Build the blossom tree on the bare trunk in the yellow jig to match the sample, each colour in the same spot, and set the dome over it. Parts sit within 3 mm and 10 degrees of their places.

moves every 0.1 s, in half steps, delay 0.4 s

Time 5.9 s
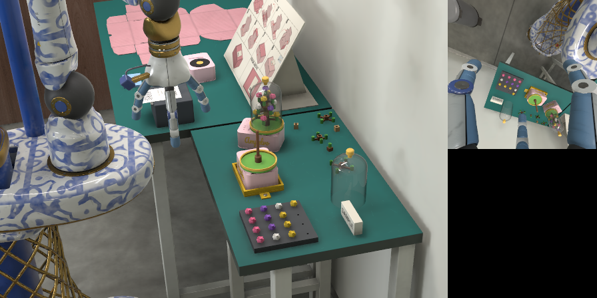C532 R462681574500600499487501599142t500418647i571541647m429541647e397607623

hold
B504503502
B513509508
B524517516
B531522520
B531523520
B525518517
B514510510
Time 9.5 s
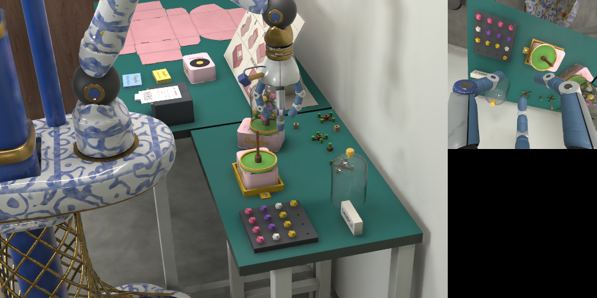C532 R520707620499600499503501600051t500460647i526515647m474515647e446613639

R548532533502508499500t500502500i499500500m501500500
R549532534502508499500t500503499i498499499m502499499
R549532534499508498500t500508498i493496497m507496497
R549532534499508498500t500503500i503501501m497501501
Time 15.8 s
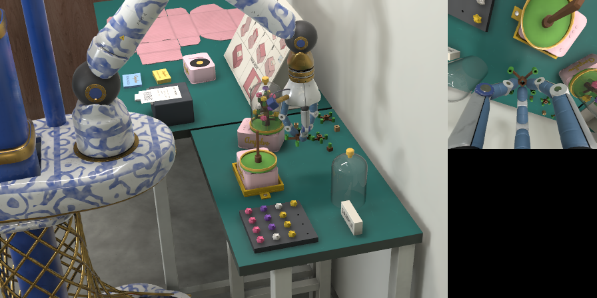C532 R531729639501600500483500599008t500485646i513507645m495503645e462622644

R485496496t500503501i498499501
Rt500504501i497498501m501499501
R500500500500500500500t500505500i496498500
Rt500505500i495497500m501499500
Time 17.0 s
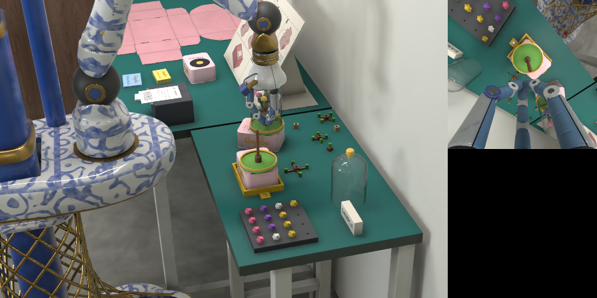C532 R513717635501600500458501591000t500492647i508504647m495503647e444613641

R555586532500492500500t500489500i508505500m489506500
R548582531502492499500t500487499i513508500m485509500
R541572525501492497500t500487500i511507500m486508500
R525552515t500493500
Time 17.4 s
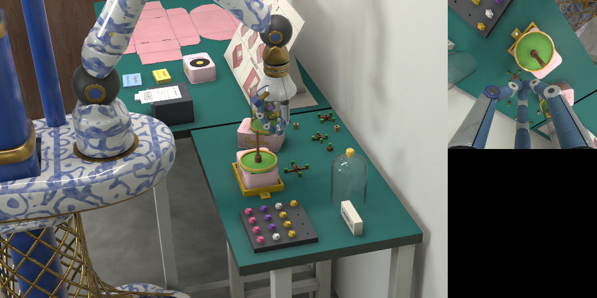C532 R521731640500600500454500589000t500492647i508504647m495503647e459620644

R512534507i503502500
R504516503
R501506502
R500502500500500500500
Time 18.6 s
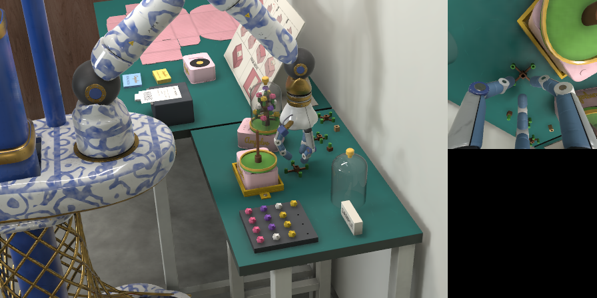C532 R532750646500600500449500586031t500477647i520512647m480512647e473632646

R500512500
hold
hold
R500500500t500503500i498499500m502498500
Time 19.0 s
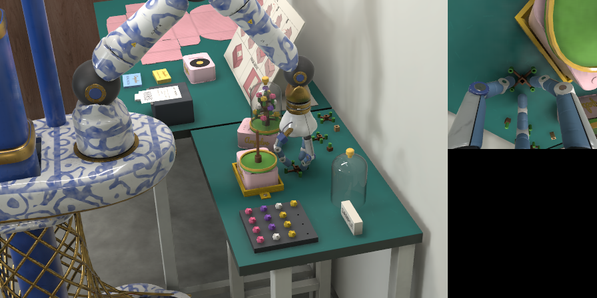C532 R531756647500600500449500586031t500477647i520512647m480512647e475635646

Rt500505500i496498500m504497500
Rt500505500
Rt500505500i496497500m505498500
Rt500505500i496497500m505498500
Rt500505500i496497500m505498500
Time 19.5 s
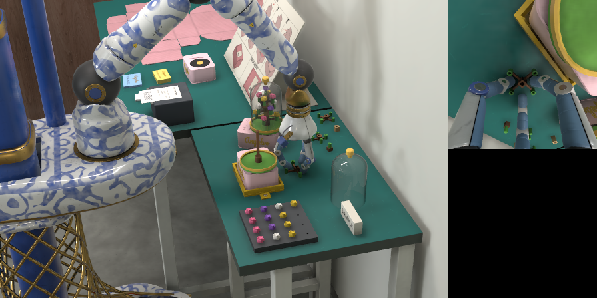C532 R531758647500600500449500586030t500477647i520512647m480512647e476635646

Rt500500499i500500499m505497500
Rt500499499i500500499m505497500
Rm505497500
Rm505497500
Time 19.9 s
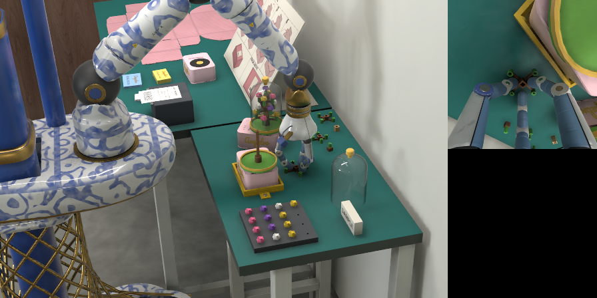C532 R531758646500600500449500586019t500483647i516509647m485509647e476635646

Rm505497500
Rm505497499
Rt500503499i496497498m503498497
Rm503498497
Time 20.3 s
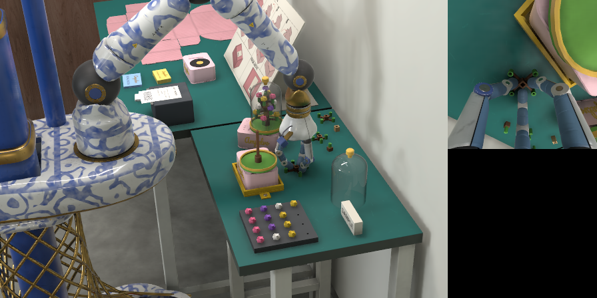C532 R531758647500600500449500586016t500483646i516510647m490506647e476635646

Rt500504499i495497498m502498498
Rt500503499
Ri497498499
hold
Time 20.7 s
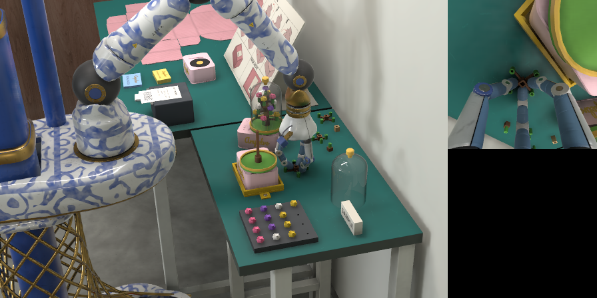C532 R531758647500600500449500586012t500483646i516509646m495503646e476635646

Rm502499499
R500496500
R497482499
R495464498500498500500
R489436494e464464499
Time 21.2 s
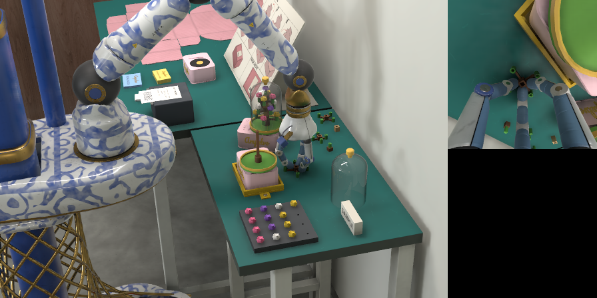C532 R531758646500600500449500586010t500484646i515509646m495503646e476635646

R482416491500496500500e450452497
R471404485500494500500e438446491
R464402479501494502500
R456404477501492502500
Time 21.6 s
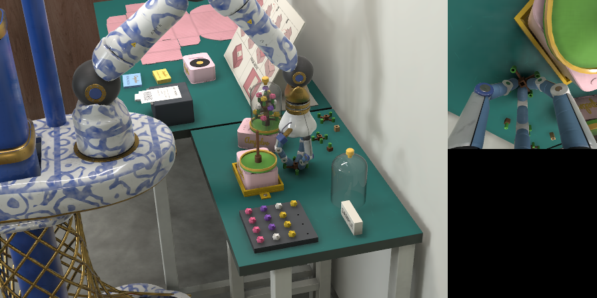C532 R531754646500600500449500586010t500484646i514509646m495503646e474633645

R453410476501492502500
R453420476499492503500
R453436476499492503500
R450460473499490503500
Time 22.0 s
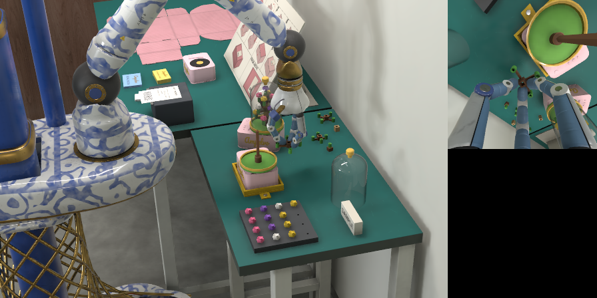C532 R525735643501600500446500584010t500484646i514509646m495503646e461622644

R449480471501490502500
R459500479501492502500
R474510488
R489510494498498501500
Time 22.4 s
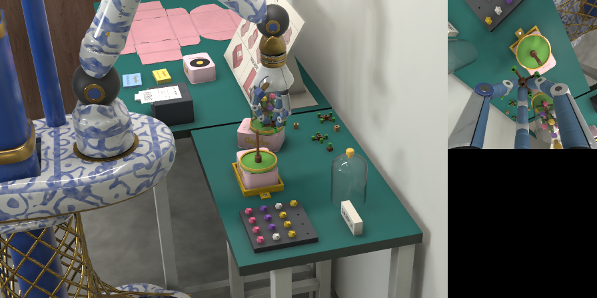C532 R515719639501600500441500581010t500484646i514509646m495503646e446613641

hold
hold
R500500500
hold
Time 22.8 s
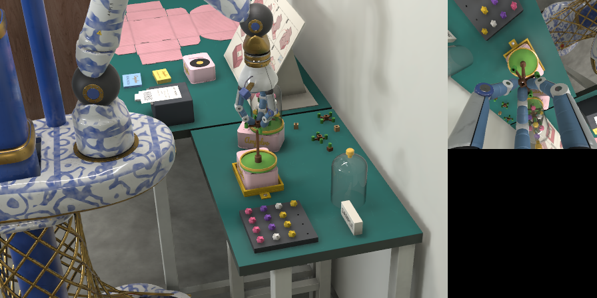C532 R507718634500600500437500577010t500484646i514509646m495503646e439611640

hold
R500502500
R501506502500498500500
R501510502500496500500
R501512502
R500512500
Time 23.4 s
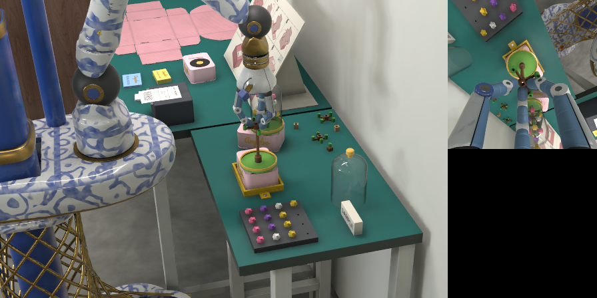C532 R506718634500600500436500577010t500484646i514509646m495503646e439611640

R500510500
R500510500
R500496500
hold
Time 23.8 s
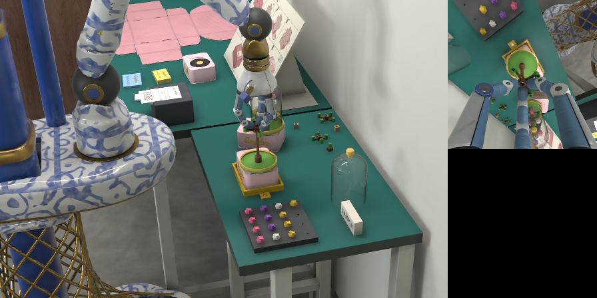C532 R507720634500600500435500576010t500484646i514509646m495503646e440611640

hold
hold
hold
hold
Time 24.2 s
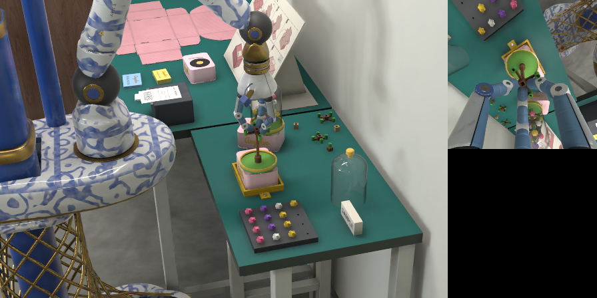C532 R507721635500600500435500576010t500484646i514509646m495503646e441611640

R500492500
R500486500
R500488500t500503499i497497499
hold
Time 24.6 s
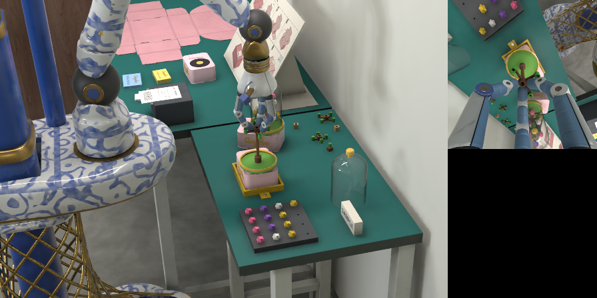C532 R507721634500600500435500576010t500484646i514509646m495503646e440611640

hold
hold
hold
R500504500
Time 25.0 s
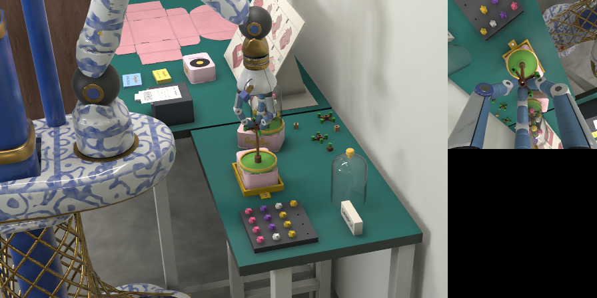C532 R507719635500600500435500576010t500484646i514509646m495503646e439611640

R500510500
R500512500
R500512500
R500510500
R500510500
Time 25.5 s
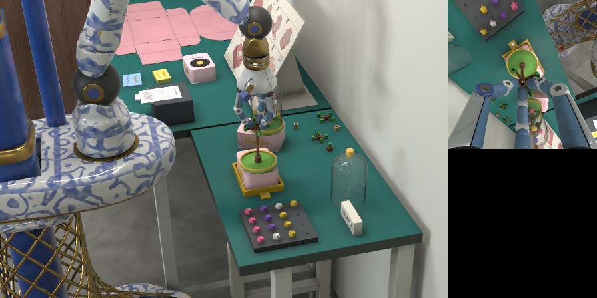C532 R507719635500600500435500576010t500484646i514509646m495503646e439611640

R500508500i496497498
hold
hold
hold
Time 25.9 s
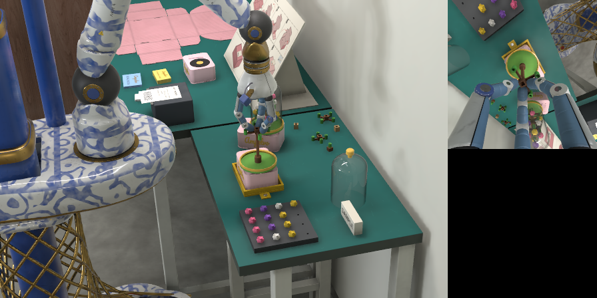C532 R507722635500600500435500576010t500484646i514509646m495503646e441611640

R500512500
R499526498
R499540498
R500546500
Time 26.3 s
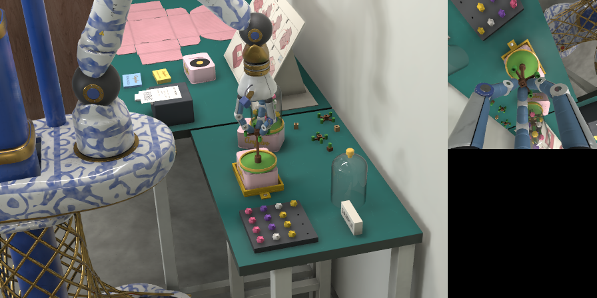C532 R507723635500600500435500576009t500484646i514509646m495503646e442612640

R500550500
R500546500
R499534498
R499522498t500502499i498497498m501500499
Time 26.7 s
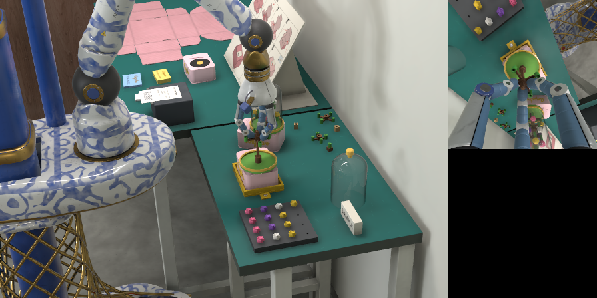C532 R507728634500600500435500576009t500484646i514509646m495503646e445613640

R500512500t500501500i499499500m501500500
Rt500499500i501500500m499500500
Rt500498500i501501500m499500500
Rt500497500i502501500m498501500
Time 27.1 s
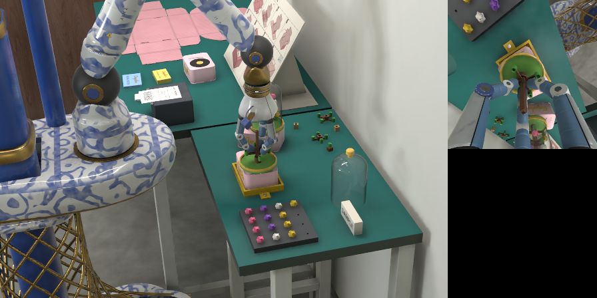C532 R507737635500600500435500576009t500484646i514509646m495503646e451616639

Rt500497500i503501500m497501500
Rt500494500i506502500m493504500
Rm488507500
Rt500497500i503501500m489506501
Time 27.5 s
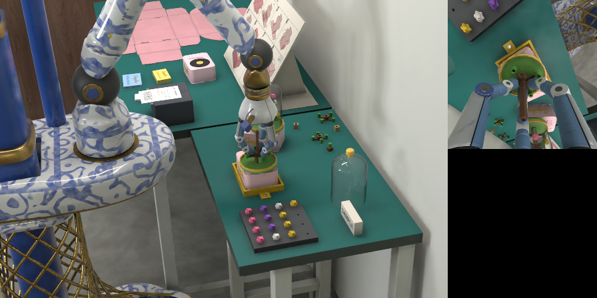C532 R507738635500600500435500576011t500484646i515510646m494504646e452616639

Ri500499500
Rm496502501
Ri499499500
R501500502
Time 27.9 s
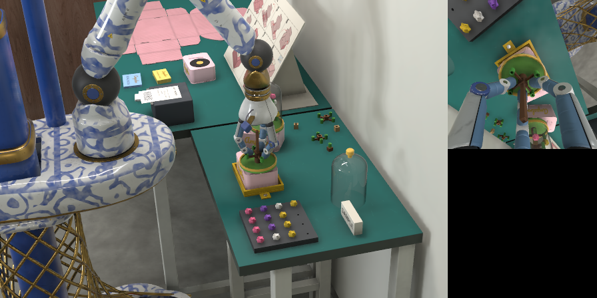C532 R507739635500600500435500576022t500478646i519512646m489507646e452616639

hold
hold
hold
hold
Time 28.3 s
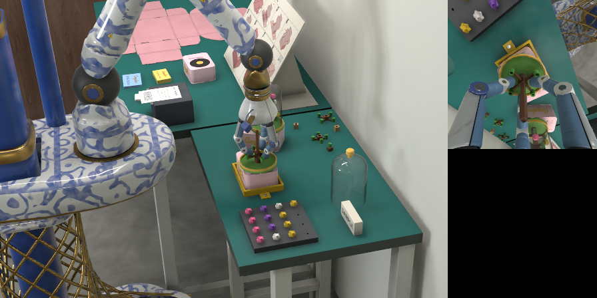C532 R507739635500600500435500576029t500477646i519511646m481511647e452616639

hold
R500478500
R501456502
R499432503
R501420502t500502500i498499500m501499500
R507432506i497498499m503498499
R514456516501498502500t500502499i496498498m505497498
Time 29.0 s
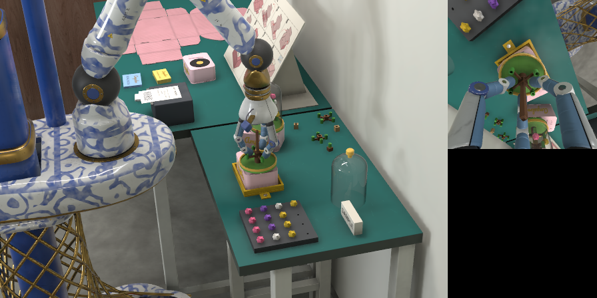C532 R507737635500600500435500576029t500477646i519511646m481511647e451616639

R531486534t500499500i499500500m501500500
R546510551501496502500t500502499i497499499m503499499
R560528567500496500500t500500501i502501501m498501501
R569538576500496500500t500501500i499499500m502499500
